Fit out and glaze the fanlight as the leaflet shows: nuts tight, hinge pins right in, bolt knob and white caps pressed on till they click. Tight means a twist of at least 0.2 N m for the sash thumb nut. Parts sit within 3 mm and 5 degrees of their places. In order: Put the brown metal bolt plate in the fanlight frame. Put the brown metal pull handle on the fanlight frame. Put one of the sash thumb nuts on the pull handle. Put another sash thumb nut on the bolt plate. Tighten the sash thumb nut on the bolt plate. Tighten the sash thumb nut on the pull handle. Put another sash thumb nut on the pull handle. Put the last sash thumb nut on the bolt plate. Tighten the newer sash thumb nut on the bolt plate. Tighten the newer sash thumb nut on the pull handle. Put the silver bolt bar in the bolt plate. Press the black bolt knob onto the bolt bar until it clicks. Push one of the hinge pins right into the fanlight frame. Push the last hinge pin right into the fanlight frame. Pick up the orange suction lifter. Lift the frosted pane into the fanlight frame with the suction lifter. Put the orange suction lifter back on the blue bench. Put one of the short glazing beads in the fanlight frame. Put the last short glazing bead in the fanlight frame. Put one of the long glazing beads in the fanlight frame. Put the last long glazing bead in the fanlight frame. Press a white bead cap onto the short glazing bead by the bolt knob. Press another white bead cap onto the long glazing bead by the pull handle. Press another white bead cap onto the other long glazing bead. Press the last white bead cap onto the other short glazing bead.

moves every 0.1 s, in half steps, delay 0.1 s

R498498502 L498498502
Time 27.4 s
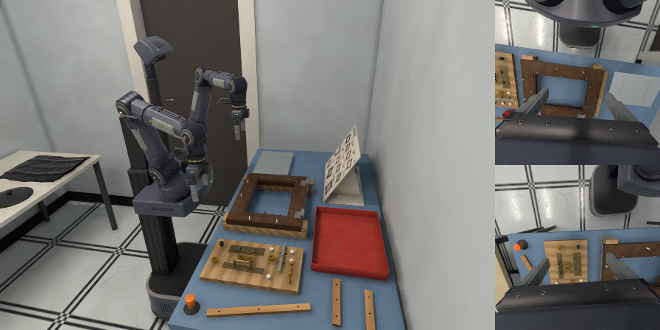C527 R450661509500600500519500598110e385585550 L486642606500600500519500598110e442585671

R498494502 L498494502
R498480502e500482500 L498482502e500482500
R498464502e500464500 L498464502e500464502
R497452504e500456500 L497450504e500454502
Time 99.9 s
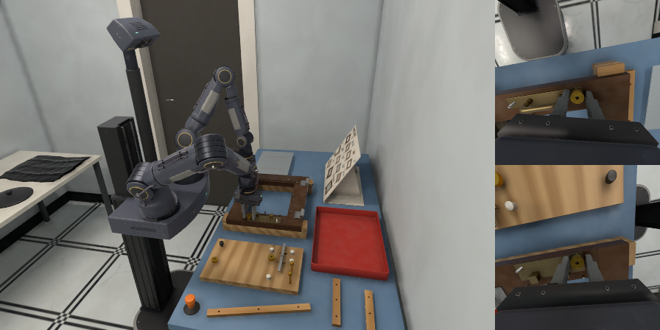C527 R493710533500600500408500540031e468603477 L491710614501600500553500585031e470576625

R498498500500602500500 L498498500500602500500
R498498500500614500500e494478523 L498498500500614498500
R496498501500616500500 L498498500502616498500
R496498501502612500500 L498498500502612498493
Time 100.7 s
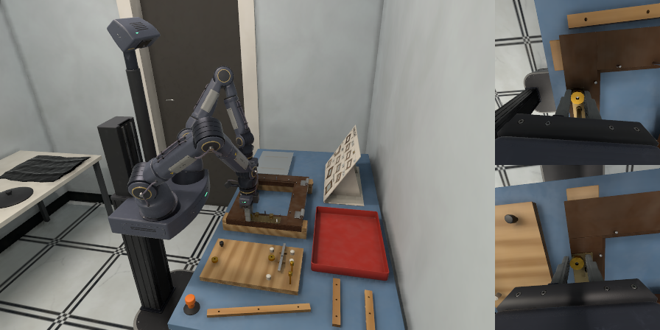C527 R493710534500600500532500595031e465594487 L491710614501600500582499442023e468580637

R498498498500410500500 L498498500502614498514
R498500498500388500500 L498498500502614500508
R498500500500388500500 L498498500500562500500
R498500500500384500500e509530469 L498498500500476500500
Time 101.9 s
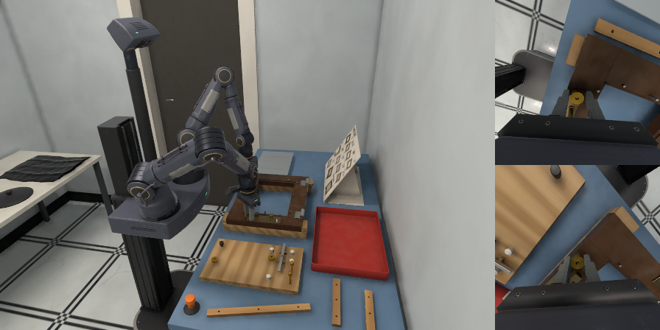C527 R493710533500600500463500593023e467598482 L491710614501600500597499526031e469578631

R496498501502612500508 L496498499500388500500
R496498501502616500500 L496498499500386500500
R496498501502564500500 L498498500500438500486
R496498501500474500500 L498500498500528500500
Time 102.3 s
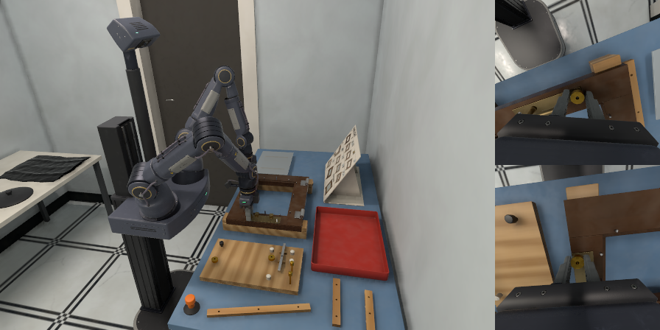C527 R493710533500600500532500595027e465594488 L491710614501600500557499582031e470576625

R496498501500410500500e507526467 L498500500500590500500
R498500500500388500500 L498498500500612500500
R498500498500386500500 L498498500500614500500
R498498500500386500500 L498498500500614498500
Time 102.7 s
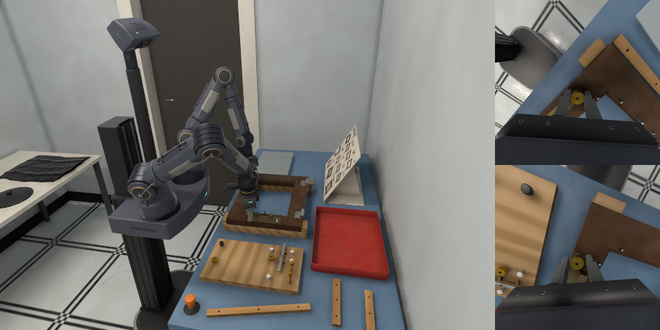C527 R493710533500600500461500592031e467599481 L491710614500600500598500522025e469578631

R498498500500386500500e507528471 L498498500502614498500
R498500500500384500500 L498498500502614500492
R498500500500436500486 L498498500502612500500
R498498500500528498500 L498498500500612500500
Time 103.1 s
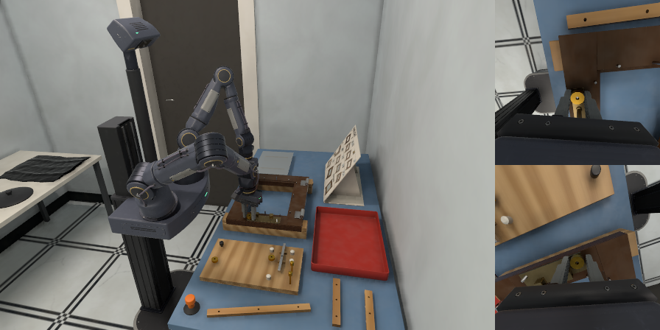C527 R493710533500600500410500544031e468604477 L491710614501600500582499442025e468580637

R496498499500590500500e497482518 L498498500500612500515
R496498499500610500500 L498498500502612500506
R496498499500616500500
R496498499500616500492e494476527 L498498500500476500500
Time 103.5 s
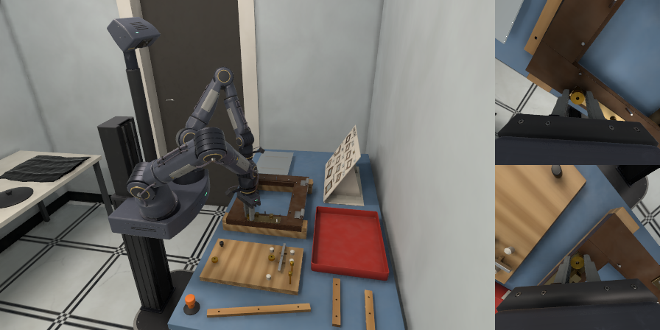C527 R493710533501600500462500592024e467598482 L491710614500600500525500403034e467582641

R496498501502616502514 L498498498498410498500
R496498501502614502507 L498498498498388498500
R496498501500566500500 L496498499498384500500
R496498501500478500500 L496500499500384502500
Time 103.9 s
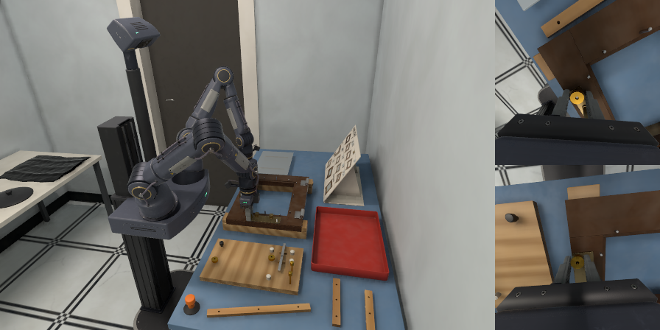C527 R493710533500600500532500595031e466594487 L491710614501600500583499444031e468580637

R496498499500412500500e507524469 L498500500500386500500
R498500498500390500500 L498498498500388500500
R498500498500386500500 L498498498498388500500
R498498500500384498500 L498498500498384500500
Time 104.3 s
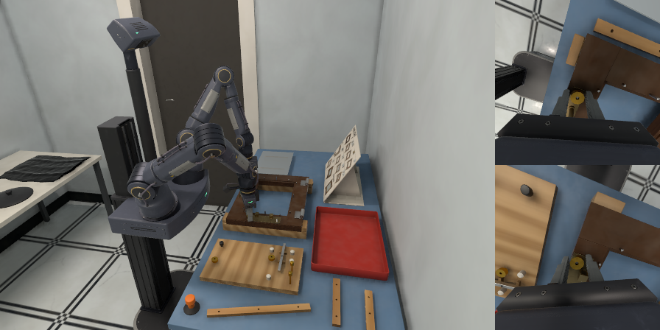C527 R493710533500600500461500592031e467599481 L491710614501600500597499524031e469578631

R498498500500384498500e507528471 L498498500500384500500
R498500500500386500500 L498498500500386500500e508494475
R498500500500410500500 L498500498500410500500
R498500500500456500500 L498500500498456500500
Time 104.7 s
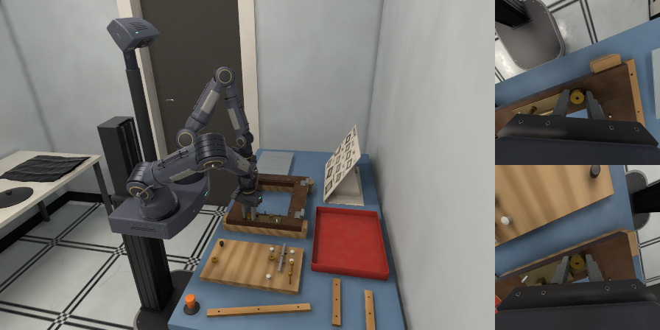C527 R493710533500600501408500539031e468604476 L491710614501600500552499585031e470577625

hold
L498498500500500500500
R498498500
hold
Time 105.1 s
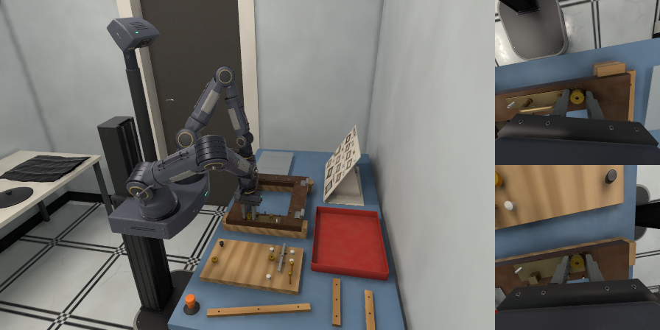C527 R493710533500600500406500533031e468604476 L491710614501600500547500588031e470577625

R498498500500526500486 L498498500500526500487
R498498500500570500500 L496498499500570500500
R498498500500600500500e495480519 L498498500502602500500
R498500500500610500500 L498500500502612500500
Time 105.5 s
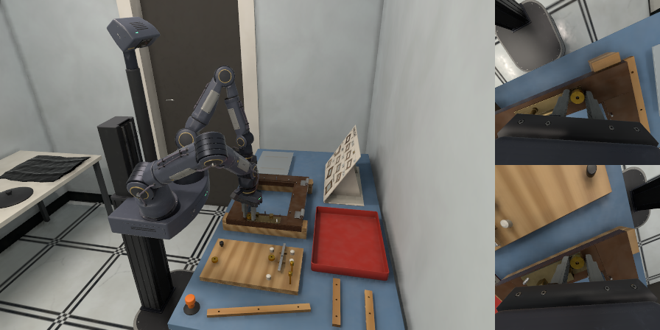C527 R493710533500600500428500570031e468602478 L491710614500600500580500560031e469577629

R498500500500614500500 L498500500500614498500
R496498501500614500500e496478526 L498498500500612498500
R496498501500614500508 L498498500500612500500
R496498501500614500500 L498498500502614500500
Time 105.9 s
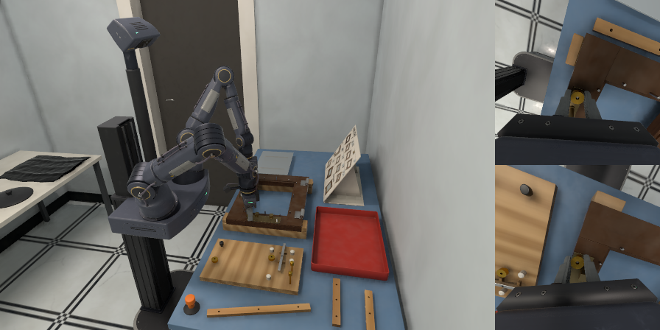C527 R493710533500600500504500600023e466596484 L491710614501600500598499481024e468580636

L498498500502614498500
R496498501500476500500 L498498500502614500494
R496500499500426500500 L498498500500596500514
R498500498500434500500 L498498500500568500508
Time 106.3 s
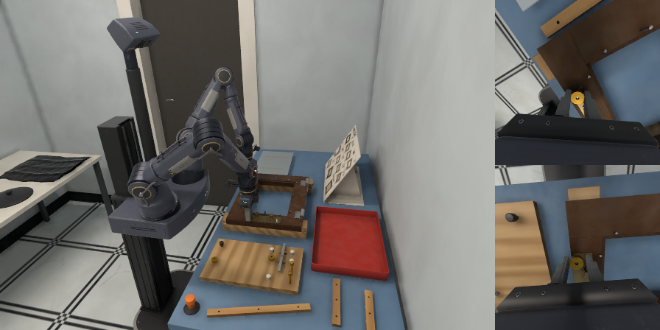C527 R493710533500600500506500600031e466596485 L491710614501600500555499416023e467582640

R498500500500454500500e505516483 L498498500500546500500
R498498500500460500500 L498498500500538500500
R498498500500462500500 L498498500502536500500
R498498498500464500500 L498498500500538500500
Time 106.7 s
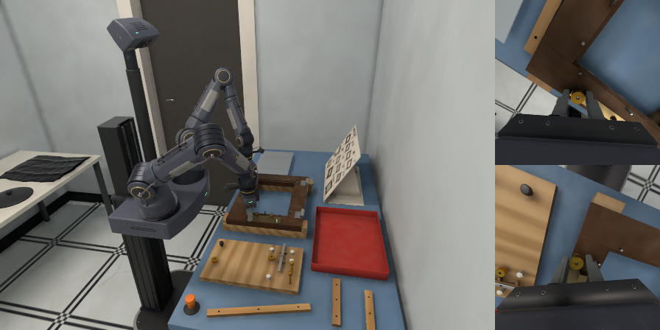C527 R493710533500600500474500597031e467598482 L491710614501600500526500404031e467582642

R498500500500446500500 L498500500500504500500
R498500500500416498500 L498498500500444500500
R498500498500394498500e506526473 L498498498500400500500
R496500497500386500500 L498498498498386498500
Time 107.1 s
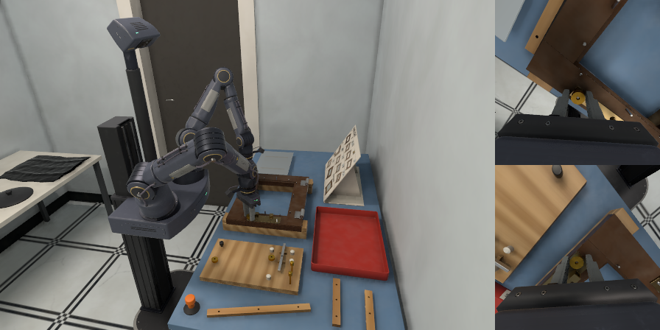C527 R493710533500600500427500568031e468602478 L491710614500600500554500416031e467581640

R498498500500436500486 L498500498498386498500
R498498500500528500500 L496498499500388500500
R498498500500590500500e497484518 L498498500500386502500
R498500500500614500500 L498498500498384500500
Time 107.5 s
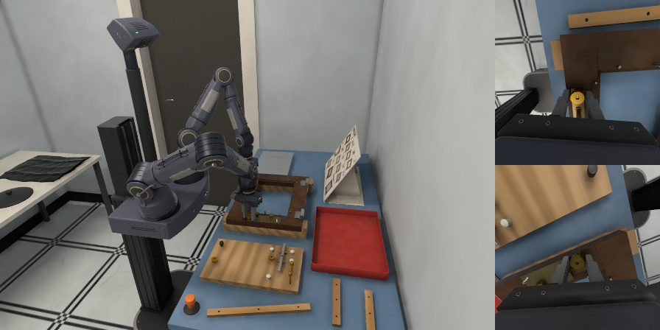C527 R493710533500600500428500569025e468602478 L491710614501600500598499483031e468579635

R496498501500616500500 L498500500498384500500
R496498501500614500500e495478530 L496498499500386500500
R496498501500614500506 L498498500500386500500
R496498501500616500500 L498498498500384500500
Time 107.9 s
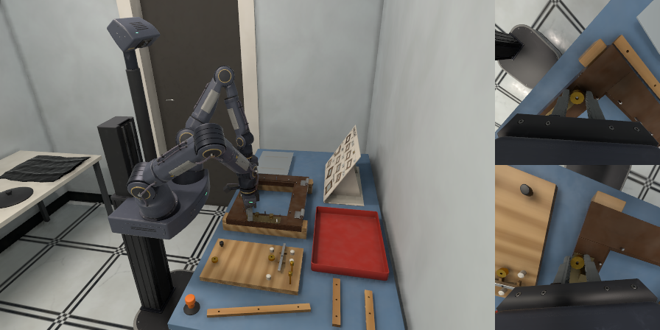C527 R493710533500600500504500600025e466596484 L491710614501600500578499562031e469577628

R496498501500564500500 L498500500498436500486
R498498502500476500500e504510488 L498500500500524500500
R498500498500410500500 L498498500502590500500
R498500498500390500500 L498498498502612500500
